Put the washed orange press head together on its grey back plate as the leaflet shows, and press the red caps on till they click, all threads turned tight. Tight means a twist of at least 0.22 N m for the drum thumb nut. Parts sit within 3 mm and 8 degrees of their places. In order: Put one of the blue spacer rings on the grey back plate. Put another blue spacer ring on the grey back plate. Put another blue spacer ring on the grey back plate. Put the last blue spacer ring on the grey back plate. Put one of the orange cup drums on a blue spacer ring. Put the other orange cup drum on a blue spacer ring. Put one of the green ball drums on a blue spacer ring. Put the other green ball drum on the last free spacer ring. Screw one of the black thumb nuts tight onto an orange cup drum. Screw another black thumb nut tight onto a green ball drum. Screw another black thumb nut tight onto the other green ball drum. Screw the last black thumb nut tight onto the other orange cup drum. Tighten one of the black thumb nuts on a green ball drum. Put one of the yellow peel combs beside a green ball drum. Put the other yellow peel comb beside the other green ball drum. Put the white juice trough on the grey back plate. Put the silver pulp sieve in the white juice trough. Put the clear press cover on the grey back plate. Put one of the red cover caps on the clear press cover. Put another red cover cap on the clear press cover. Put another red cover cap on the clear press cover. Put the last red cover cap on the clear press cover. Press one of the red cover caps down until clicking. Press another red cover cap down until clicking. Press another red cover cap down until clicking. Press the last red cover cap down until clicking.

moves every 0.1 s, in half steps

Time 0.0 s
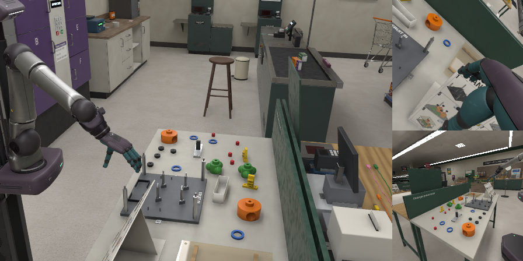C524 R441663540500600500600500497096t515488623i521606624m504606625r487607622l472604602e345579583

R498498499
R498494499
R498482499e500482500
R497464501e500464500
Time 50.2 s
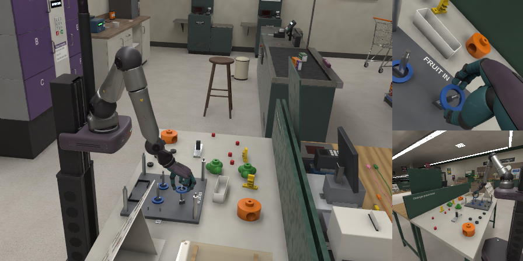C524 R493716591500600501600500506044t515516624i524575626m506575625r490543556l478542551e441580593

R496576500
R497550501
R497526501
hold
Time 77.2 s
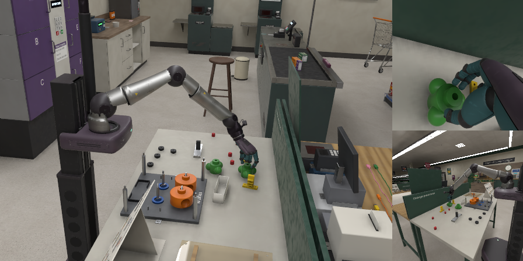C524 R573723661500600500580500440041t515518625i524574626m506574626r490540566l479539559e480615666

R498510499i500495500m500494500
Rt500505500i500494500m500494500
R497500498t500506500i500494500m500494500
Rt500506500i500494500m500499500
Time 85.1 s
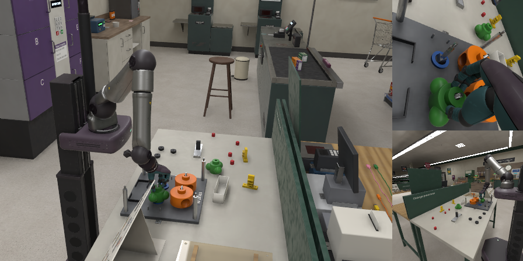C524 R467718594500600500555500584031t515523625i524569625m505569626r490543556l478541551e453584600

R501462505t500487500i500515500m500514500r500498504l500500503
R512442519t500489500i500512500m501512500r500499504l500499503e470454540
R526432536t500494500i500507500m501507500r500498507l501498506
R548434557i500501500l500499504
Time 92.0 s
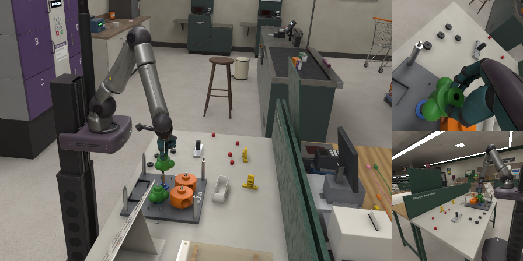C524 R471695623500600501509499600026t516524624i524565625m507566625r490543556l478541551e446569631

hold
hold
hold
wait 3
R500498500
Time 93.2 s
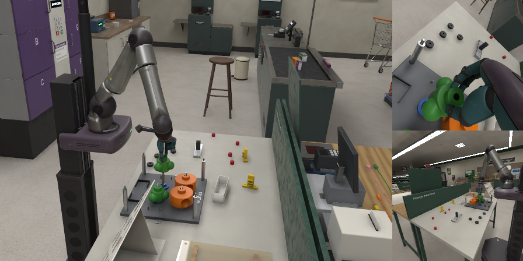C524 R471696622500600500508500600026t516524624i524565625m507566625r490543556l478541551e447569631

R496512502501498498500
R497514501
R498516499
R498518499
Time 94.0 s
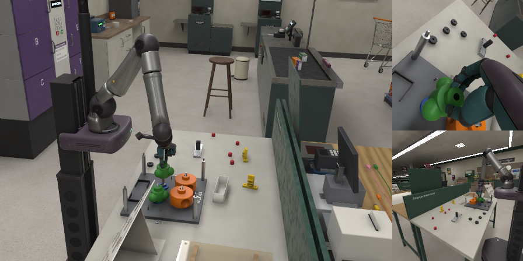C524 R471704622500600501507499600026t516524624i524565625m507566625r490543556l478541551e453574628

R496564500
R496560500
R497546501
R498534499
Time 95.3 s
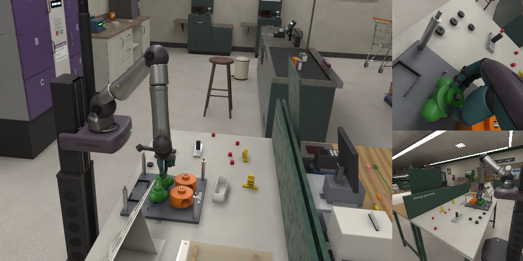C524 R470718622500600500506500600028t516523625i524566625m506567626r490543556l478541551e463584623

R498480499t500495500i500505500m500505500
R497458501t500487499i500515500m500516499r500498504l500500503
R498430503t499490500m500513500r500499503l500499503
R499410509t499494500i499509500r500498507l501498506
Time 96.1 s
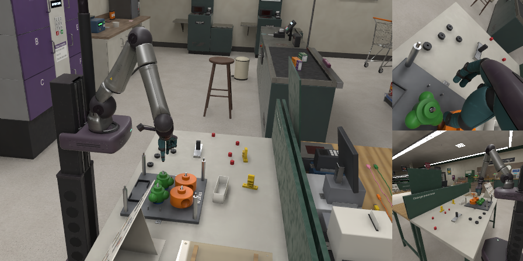C524 R472696626501600500507500600054t515512624i523581625m506581625r490541563l479540557e444568634

R528448615500502500500
R530462625r500499501
R524470631500502500500r500499501
R512472631502502501500r500499501
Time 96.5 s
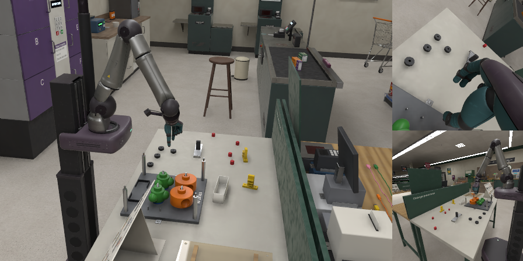C524 R477686648501600500508500600054t515512624i523581625m506581625r490540565l479539559e433563642

R496472631502504501500
R481470630
R461470625
R447470621501502498500
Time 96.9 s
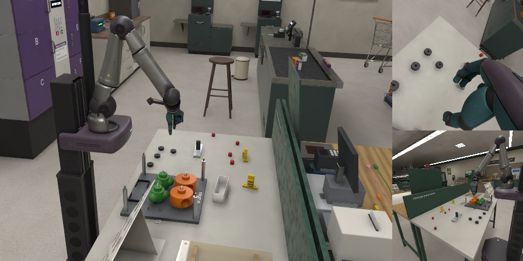C524 R476682671500600500509500600054t515512624i523581625m506581625r490540566l479540559e424560646

R433470614501504498500
R424474609
R423494599
R428520590502502501500
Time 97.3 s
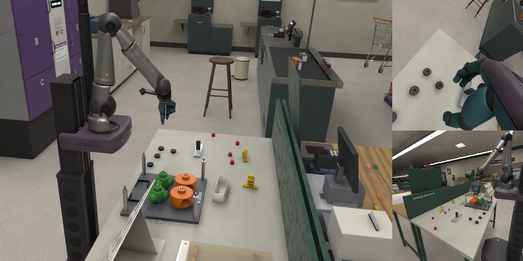C524 R464678690501600500511500599054t515512624i523581625m506581625r490540566l479540559e413558645

R445562568
R462598545
R477624524
R486634513
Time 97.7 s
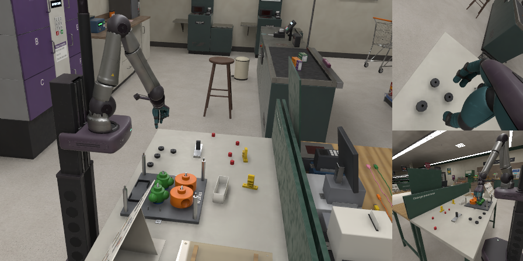C524 R457692700500600500512500599054t515512624i523581625m506581625r490540566l479540559e425561653

R492636507e639580600
R494634503e627596608
R497626501e606604605
R499614497e588604592
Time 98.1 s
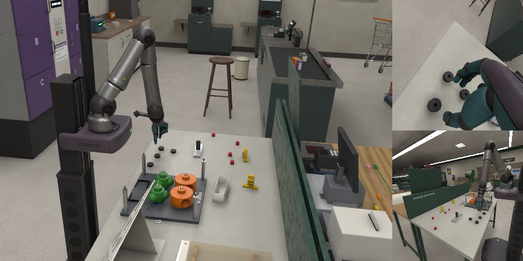C524 R455715702499600500512500599054t515512624i523581625m506581625r490540566l479540559e447576670

R499592497
R499572497
R498542499
R498520499
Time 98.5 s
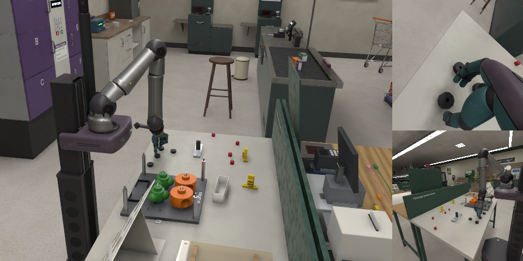C524 R456729702500600500512500599054t515512624i523581625m506581625r490540566l479540559e457590679

hold
hold
hold
R499512497t500505500i500495500m500495500
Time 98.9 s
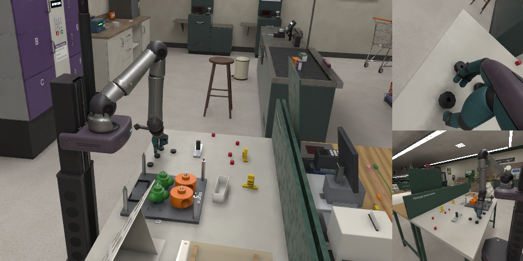C524 R456729702500600500512500599054t515512624i523581625m506581625r490540566l479540559e458590680

R498526496500498500500
R498536496500500500500t500505500i500495500m500495500
R498534499t500504500i500495500m500495500
R498522499t500504500i500495500m500495500
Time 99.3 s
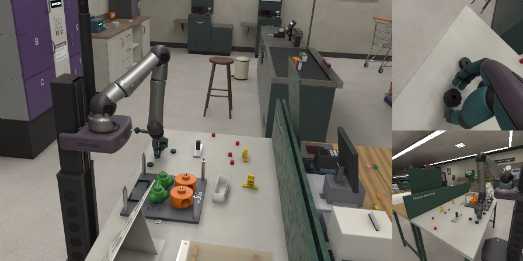C524 R456734701500600500512500599042t515518624i523575625m506575625r490540566l479540559e461596682

R498512499t500504500i500495500m500495500
Rt500504500i500495500m500495500
Rt500504500i500495500m500495500
Rt500504500i500495500m500495500
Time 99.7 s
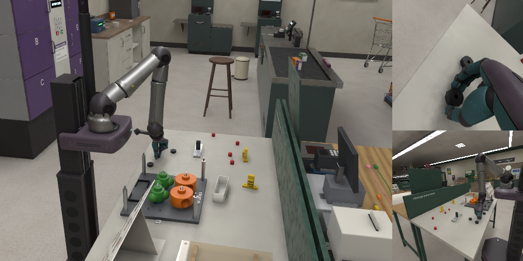C524 R456736702500600500512500599030t515523624i523568625m506568625r490540566l479540559e461598683

Rt500504500i500495500m500495500
Rt499500500i500495500m500495500
Rt500504499i500499499m500498499
Rt501513497i499496499m500496498r500501498l500500498
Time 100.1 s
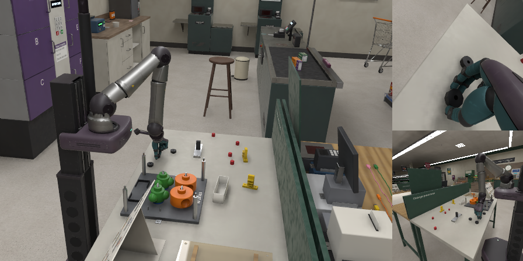C524 R456736702500600500512500599028t515523625i524565625m506565626r490540566l479540559e461598683

Rt502521495i499494498m500493497r500500497
R498490499t502521494i499492497m499491496l501500497
R498476499t501520495i499490497m499489496r500500497
R499456497500504500500r500500497l501501498
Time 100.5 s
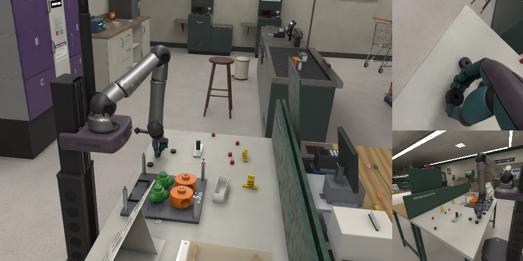C524 R456734702500600500512500599025t516525624i524565625m506566625r490540562l479540556e461596683

R499434495500510500500r500500497l500500498
R502412492500520500500r500500497l500500498
R509394489500532500500
R522388478500540500500t501520494r500501497l500501498
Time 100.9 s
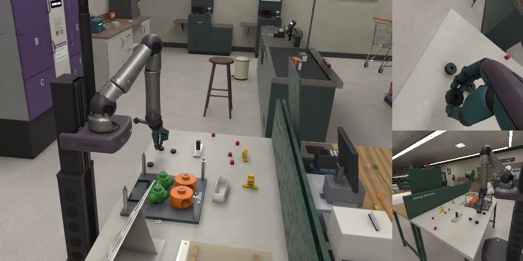C524 R457719700500600500525500597025t516525624i524565625m506565625r491540559l479540554e452582675

R541394464500544500500
R564418445500546500500e436430422
R583452428500546500500r499501499l500501498e469462441
R593478417500546500500e500486456
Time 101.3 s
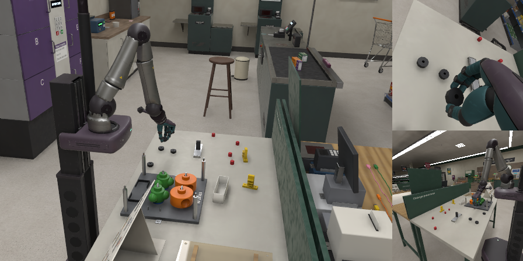C524 R468706691500600500549500587025t516525624i524565625m506565625r490541557l478541552e441569662

R598492413498546499500
R595494407498544499500r500502499
R589494401498540499500
R579494393500530500500
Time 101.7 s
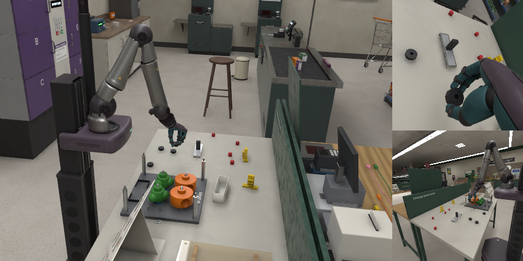C524 R484706675500600500570500572025t516525624i524565625m506565625r490543556l478542551e444569655

R570494386
R555494379
R542494374e523508444
R531494370
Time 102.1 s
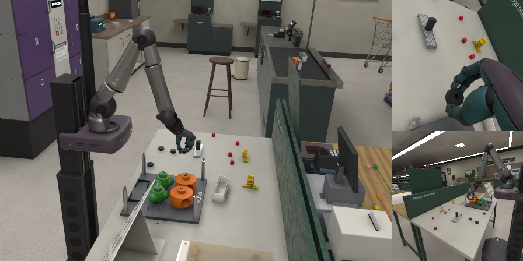C524 R494705655500600500573500568025t516525624i524565625m506565625r490543556l478542551e448570644

R518494368
R512494366
R507494368
R506500377
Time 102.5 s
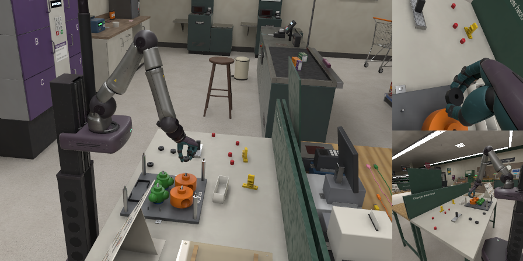C524 R496704635500600500573500568025t516525624i524565625m506565625r490543556l478542551e451572635

R504506392
R503516419
R500524447
R499526474
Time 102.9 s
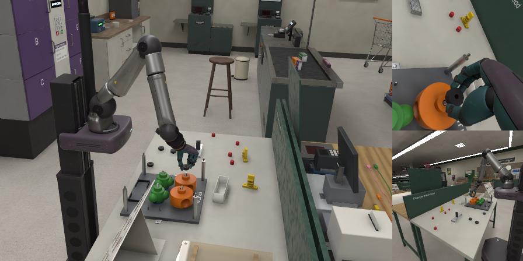C524 R497707619500600500573500568025t516525624i524565625m506565625r490543556l478542551e456576629

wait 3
R497500501
hold
hold
R498502499497500501500
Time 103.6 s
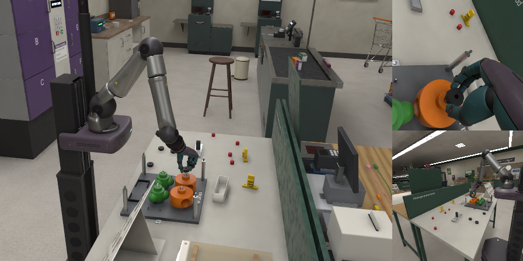C524 R497709619500600500573500568025t516525624i524565625m506565625r490543556l478542551e457577627

R500506500t500520495
R500512500
R499516502
R497516501
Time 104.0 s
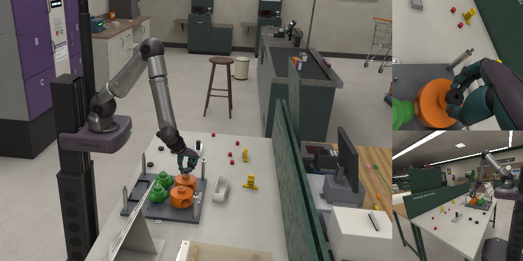C524 R497710619499600499573501568025t515525624i524565625m506565625r490543556l478542551e459578627

R498516499500500500500
R498512499
R498508499500506500500
R500502500500540500500
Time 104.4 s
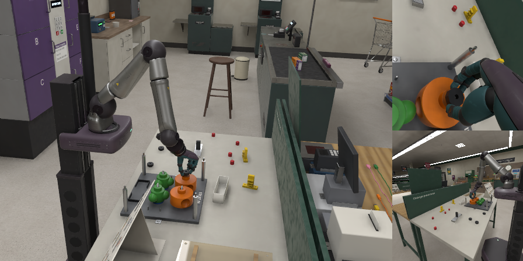C524 R497713619499600499573501568025t515525625i524565625m506565625r490543556l478542551e460580627

R500502500500578500500
R498502499500606500500e489484551
R497502498500618500500e499492590
R497502498500620500500
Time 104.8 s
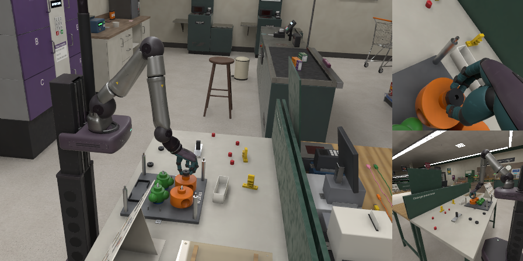C524 R497713619499600500597501523025t514525625i524564625m506565625r490543556l478542551e458577633

R497502498499620502500e500506633
R495502497499620502500
R495504497497624501500
R493504496497630501500t503521494m500490496
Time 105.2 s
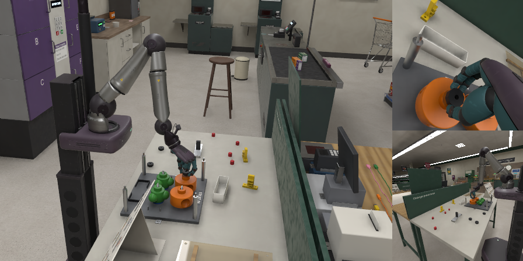C524 R497713618498600501589502455025t514525625i524564625m506565625r490543556l478542551e458579656

R492504498497636501500
R493502500498636499500e456634733
R495502504499604497500
R498500503499560497500
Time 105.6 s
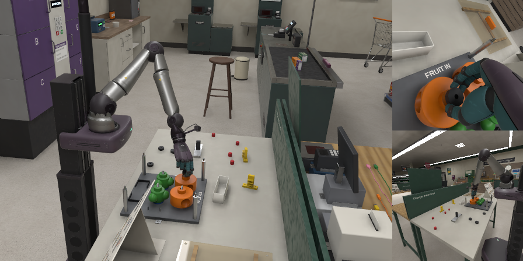C524 R497713618498600502541502409025t516525625i524565625m506565625r490543556l478542551e452595692

hold
R497502501
hold
hold
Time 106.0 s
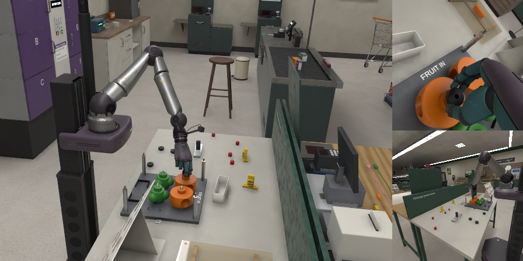C524 R497713618500600501525501403025t515526624i524565625m506566625r490543556l478542551e451599696

Rt501512497i499494499m500493498
R497502501500498500500t500502500i500499500m500499500
R498502499t500498500i500502500m500502500
R502502497498496499500t500496500i500504500m500503500
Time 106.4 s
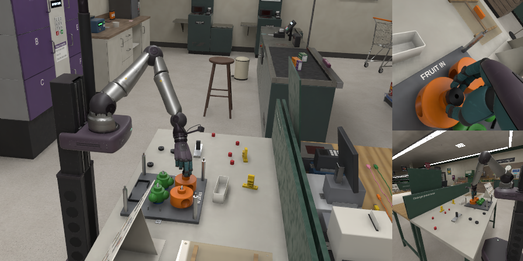C524 R497713619499600501526501403028t515524625i524567625m507568625r490543556l478542551e451599696

R522500494498478499500t500494500i500506500m500506500r500499501l500499501
R542496492498456499500i500506500m500506500r500500503
R553496484500438500500t500498500m500504500r500499505l500499504
R549496475500432500500r500497505l500499504
